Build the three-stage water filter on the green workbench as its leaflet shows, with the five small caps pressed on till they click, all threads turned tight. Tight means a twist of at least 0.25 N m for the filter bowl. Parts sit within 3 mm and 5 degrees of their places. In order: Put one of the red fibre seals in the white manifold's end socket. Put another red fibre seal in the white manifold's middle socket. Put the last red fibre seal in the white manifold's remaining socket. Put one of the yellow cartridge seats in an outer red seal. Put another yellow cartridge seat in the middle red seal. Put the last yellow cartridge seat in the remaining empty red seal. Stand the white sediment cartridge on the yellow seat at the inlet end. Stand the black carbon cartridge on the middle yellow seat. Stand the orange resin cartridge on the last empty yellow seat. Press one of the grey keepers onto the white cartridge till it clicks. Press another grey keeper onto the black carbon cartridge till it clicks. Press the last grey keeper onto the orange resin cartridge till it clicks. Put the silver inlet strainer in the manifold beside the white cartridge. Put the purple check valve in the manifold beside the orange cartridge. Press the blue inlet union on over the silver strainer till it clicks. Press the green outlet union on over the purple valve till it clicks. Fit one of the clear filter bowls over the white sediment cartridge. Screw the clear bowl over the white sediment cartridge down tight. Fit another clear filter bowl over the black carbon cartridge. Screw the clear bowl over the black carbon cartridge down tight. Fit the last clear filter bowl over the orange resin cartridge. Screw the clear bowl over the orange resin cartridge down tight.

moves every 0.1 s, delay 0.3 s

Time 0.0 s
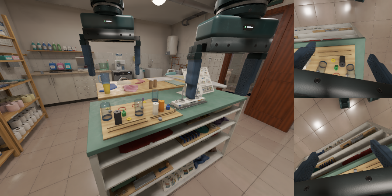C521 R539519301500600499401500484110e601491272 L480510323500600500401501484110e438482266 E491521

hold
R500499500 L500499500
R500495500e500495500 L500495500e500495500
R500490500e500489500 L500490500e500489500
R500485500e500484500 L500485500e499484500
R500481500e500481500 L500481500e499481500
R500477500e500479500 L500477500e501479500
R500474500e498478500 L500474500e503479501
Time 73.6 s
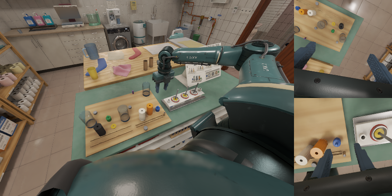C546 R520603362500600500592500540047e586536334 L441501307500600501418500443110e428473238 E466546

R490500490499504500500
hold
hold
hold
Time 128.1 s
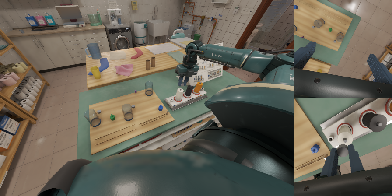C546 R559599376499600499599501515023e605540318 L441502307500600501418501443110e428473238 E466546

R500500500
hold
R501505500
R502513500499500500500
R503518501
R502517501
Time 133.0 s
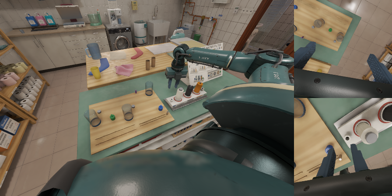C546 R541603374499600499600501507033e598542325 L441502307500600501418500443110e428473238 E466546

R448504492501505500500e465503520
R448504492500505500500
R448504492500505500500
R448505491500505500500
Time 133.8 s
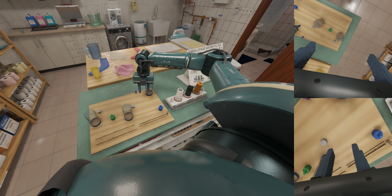C546 R493608367501600499600499490038e563548343 L441502307500600501418500443110e428473238 E466546

R484539498
R494535499501501500500
R499524500
R501512500
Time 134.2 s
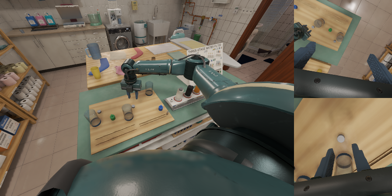C546 R481619365501600500599499485038e551553344 L441502307500600501418500443110e428473238 E466546

hold
hold
hold
R499510499499500501500
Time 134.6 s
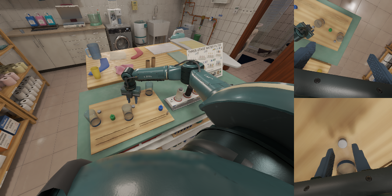C546 R479628365501600501599499484038e548558343 L441502307500600501418500443110e428473238 E466546

R499519499
R499522499
R499519499
R499515499
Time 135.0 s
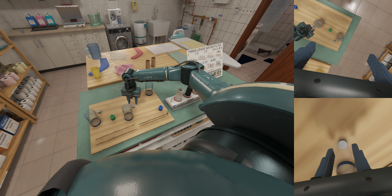C546 R479632365500600500599500484038e548560343 L441502307500600501418501443110e428474238 E466546

R500510500e497501500
hold
hold
R500500500
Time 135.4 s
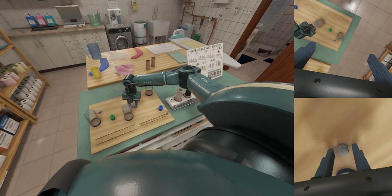C546 R479638364500600500599500484038e547562342 L441502307500600501418501443110e428473238 E466546

R500500500500500500474
hold
hold
hold
hold
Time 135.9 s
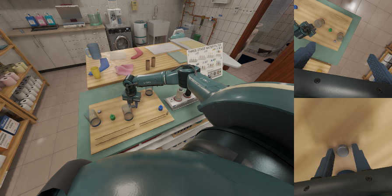C546 R479639364500600500599500484035e546562342 L441502307500600501418501443110e428474238 E466546

hold
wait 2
R501492500
R503483501
R510473505
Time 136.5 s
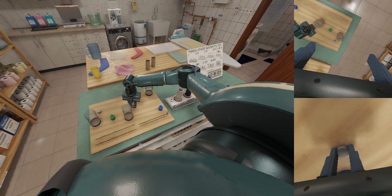C546 R479638364500600500599500484023e546562342 L441502307500600501418500443110e428474238 E466546

R518467509
R527466514500499500500
R535471518
R541478520
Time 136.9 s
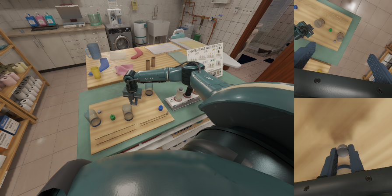C546 R483628366500600500599500484023e552557343 L441502307500600501418501443110e428474238 E466546

R543482521
R544486521499499500500
R546488520
R547489518
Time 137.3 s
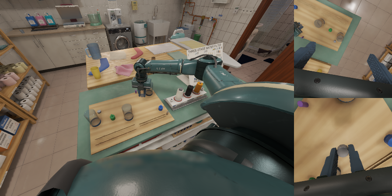C546 R497618373500600500599500485023e562552343 L441502307500600501418501443110e428474238 E466546

R548489516
R549489513500499500500
R549489510
R549489508
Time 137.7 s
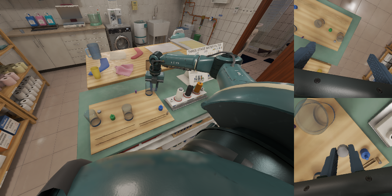C546 R517613381499600499599501486023e576549339 L441502307500600501418501443110e428474238 E466546

R550489506
R550489504500499499500
R550489502
R550490501
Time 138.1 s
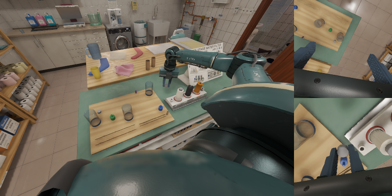C546 R538608385499600499599501487023e588546333 L441502307500600501418501443110e428474238 E466546

R551490500
R548490499499499500500
R544491499
R534493500
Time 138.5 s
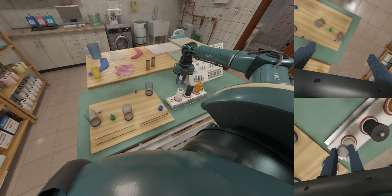C546 R563603385499600499599500488023e601542322 L441502307500600501418501443110e428474238 E466546

R524495500
R512498500
hold
hold
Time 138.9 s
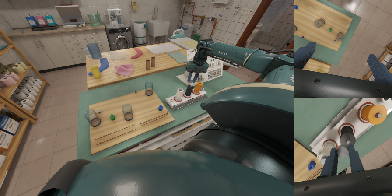C546 R577600385499600498599501489023e605540318 L441502307500600501418501443110e428474238 E466546

R500500500
R500501500
R500508500
R500516500
R500517500
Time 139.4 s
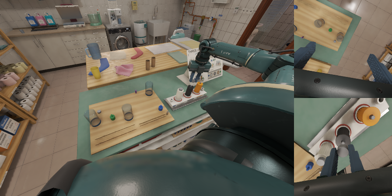C546 R579599385499600498599500489023e606540317 L441502307500600501418501443110e428474238 E466546

R500514500
R500510500
R500506500
R500505500
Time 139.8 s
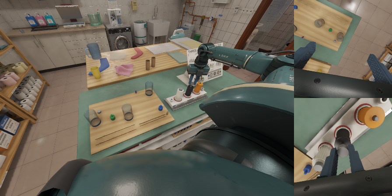C546 R579606385499600498599500489023e606541317 L441502307500600501418500443110e428474238 E466546

R500505500
R500504500501500499500
R500501500
R500499500500500500500
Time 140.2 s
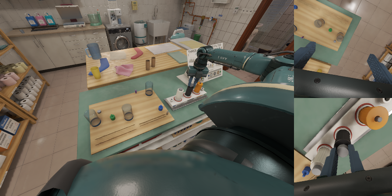C546 R579608385499600498599500489023e605541318 L441502307500600501418501443110e428473238 E466546

R500499500
R500500500
R500504500
R500507500
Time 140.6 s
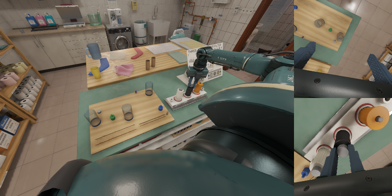C546 R579608385500600499599500489023e606541317 L441502307500600501418501443110e428474238 E466546

R500508500
R500510500
R501510500
R501509500
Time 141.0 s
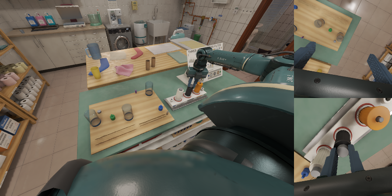C546 R579609385500600499599500489023e605541318 L441502307500600501418501443110e428474239 E466546

R501507500
R501504500
R501501500
R500498500
R500497500
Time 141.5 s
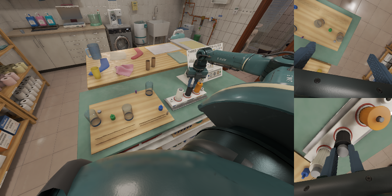C546 R579609385500600499599500489023e606541318 L441502307500600501418501443110e428474239 E466546

hold
hold
R500499499
hold
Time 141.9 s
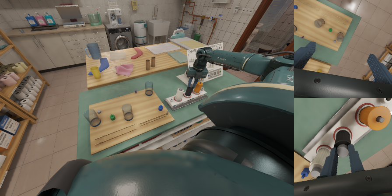C546 R579609385500600499599500489023e605541317 L441502307500600501418500443110e428473238 E466546

hold
hold
R500500500
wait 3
R500500500500500500510
R500500500500500500509
hold
hold
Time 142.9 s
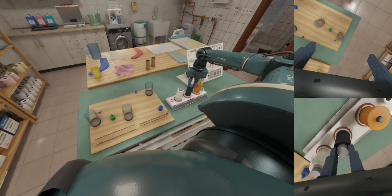C546 R579609385500600499599500489023e605541318 L441502307500600501418500443110e428473238 E466546

hold
R499495499
R496488499
R487484499500501500500
R476484497
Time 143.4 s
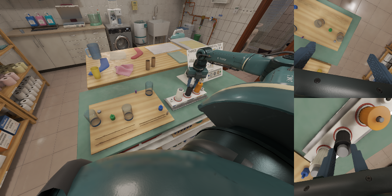C546 R579609385500600499599500489032e605541318 L441502307500600501418501443110e428474238 E466546

R467488496500501500500
R465493496500502500500
R469497496
R477500497
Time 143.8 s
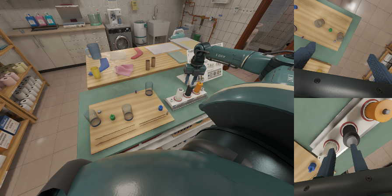C546 R572603384500600499599500488032e605541318 L441502307500600501418500443110e428474238 E466546

R486500498
hold
hold
hold
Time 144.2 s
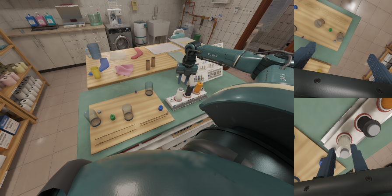C546 R560602383500600499599500487032e602542322 L441502307500600501418500443110e428474238 E466546

hold
B500501501
B502505509
B504512522
R498500500 B507519536
B509526547
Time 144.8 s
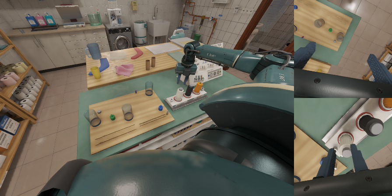C546 R559602382500600499599500487032e601542322 L441502307500600501418500443110e428474238 E466546

B510531555
B510533560
B510533560
B510530555
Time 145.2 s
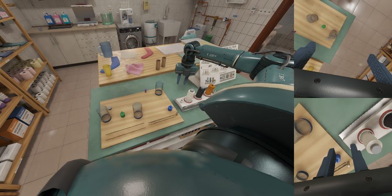C546 R559602383500600499599500487032e601542322 L441502307500600501418500443110e428473238 E466546

B509526547
B506520537
B504512523
B501504509
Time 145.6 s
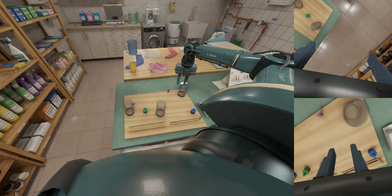C546 R559602383500600499599500487032e601542322 L441502307500600501418501443110e428474238 E466546

hold
hold
hold
hold
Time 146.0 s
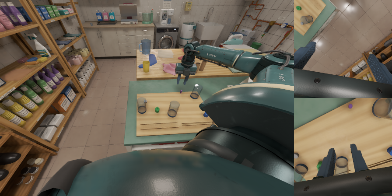C546 R559601383500600499599499486032e602542323 L441502307501600501418501443110e429474238 E466546

hold
hold
hold
R498500500
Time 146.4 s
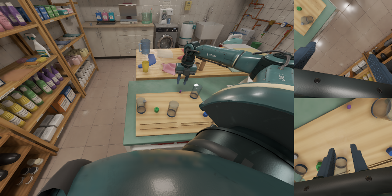C546 R559602383500600499599500487032e601542322 L441502307500600501418501443110e428474238 E466546

R492503500500500501500
R481507499499500502500
R468510497498500503500e487503513
R456512496497499504500e481499518
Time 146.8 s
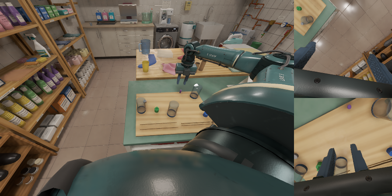C546 R559602383500600499599500486032e601542322 L441502307500600501418501443110e428474238 E466546

R448512495497499504500e476499520
R443511493497500504500e473496521
R441510490497500503500e468493522
R442507489498501501500e465489522
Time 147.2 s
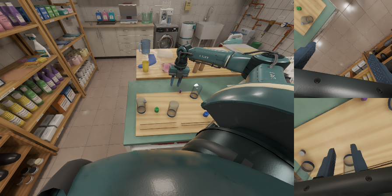C546 R546606382496600496599504487032e596543327 L441502307500600501418500443110e428474238 E466546

R447505489499502500500e463485519 Le499500500
R454502490501502499500e465480515
R462499493502503497500e465476512
R470497496503504496500e466475509
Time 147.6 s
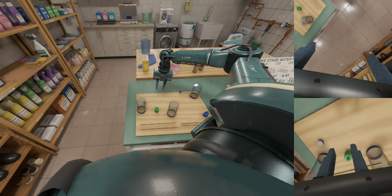C546 R521611378492599492599507486032e582540337 L441502307500600501418500443110e428473238 E466546

R478495499504504496500e471475505
R485495501504504497500e478479502
R490495503504504498500e482483501
R494496503503503498500e487487500
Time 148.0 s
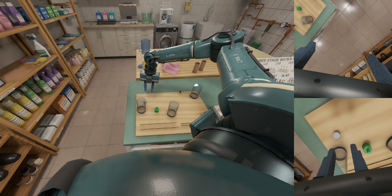C546 R504611375496600494598503482032e567531342 L441502307500600501418500443110e428474238 E466546

R497497502e492493500
hold
R500500500500500500500
hold
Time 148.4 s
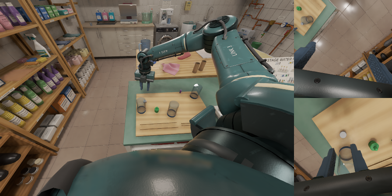C546 R499609376500600500597500477032e558523343 L441502307500600501418500443110e428474238 E466546

hold
R500512500500500500506e499509502
R500525499e499520504
R500536499e501528504
R500538499e499531504
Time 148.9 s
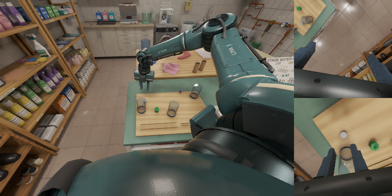C546 R499609376500600500597500476032e558522343 L441502307500600501418501443110e428474238 E466546

R500533499e500526502
R500523500e499518501
R500512500
hold
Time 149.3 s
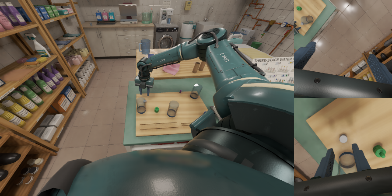C546 R499622375500600500597500476038e557533344 L441502307500600501418500443110e428474238 E466546

hold
hold
R500509500500505500500
R501518499500508500500
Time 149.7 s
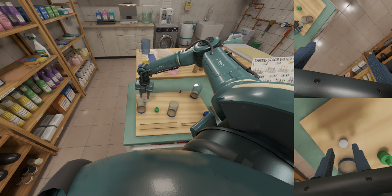C546 R499628375500600500597500476038e557537345 L441501307500600501418501443110e428474238 E466546

R501522499500507500500
R500519500
R499514499
R500508500
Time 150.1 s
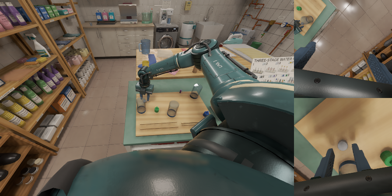C546 R499634375500600500595500468038e555540345 L441501307500600501418500443110e428474238 E466546

R500504500
hold
hold
R500500500500500500474
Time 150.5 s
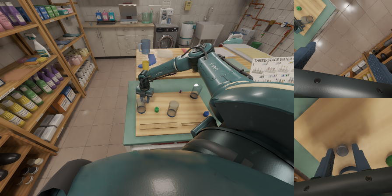C546 R499638375500600500595500467038e554543345 L441501307500600501418501443110e428474238 E466546

hold
hold
hold
hold
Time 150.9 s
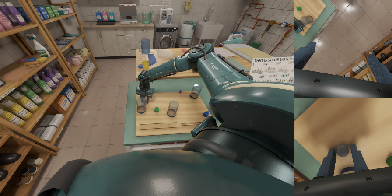C546 R499638375500600500595500467028e554543345 L441501307500600501418501443110e428474238 E466546

hold
R501491500
R504482501
R513471503
R524465504500501500500
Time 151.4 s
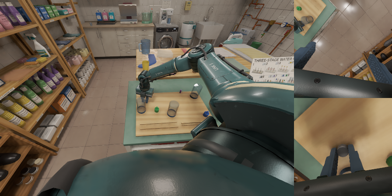C546 R499638375500600500595500467023e554543345 L441501307500600501418501443110e428474238 E466546

R536466507
R544471508
R548477509e539491486
R549482510499501500500
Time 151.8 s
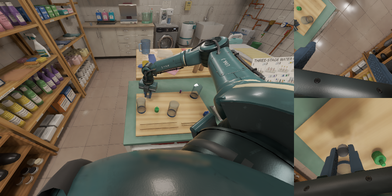C546 R506625376500600501594500467023e562537344 L441502307500600501418501443110e428474238 E466546

R551486510
R552488510e535506481
R552488510
R552488510500501499500
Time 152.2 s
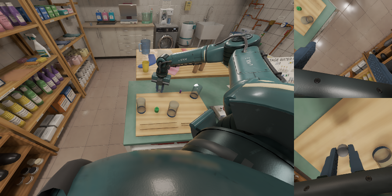C546 R527616380499600500594501466023e579534338 L441502307500600501418501443110e428474238 E466546

R552487510
R552487510
R552488510
R552488510499501499500
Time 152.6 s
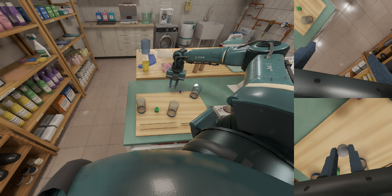C546 R549611384499600500594501465023e593536329 L441502307500600501418501443110e428474238 E466546

R552487510
R552488510
R550488510
R546489509500501500500
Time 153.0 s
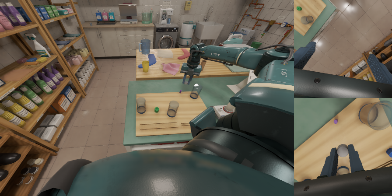C546 R572605388500600499594500465023e601538322 L441502307500600501418501443110e428474238 E466546

R536491507
R525494505
R513497503
hold
